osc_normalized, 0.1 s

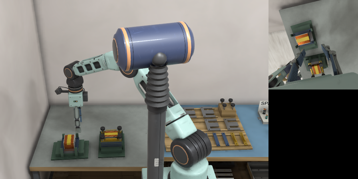R 465 432 129, 0 1 -100, 100 2 0, 71. Base. Camera -963 244 1170, 85 -4 -52, -6 -100 -1

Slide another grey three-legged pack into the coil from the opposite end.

[0.063, -0.155, 0.000, -0.004, -0.011, -0.013, -0.08, 0.000, 0.000, 0.000]
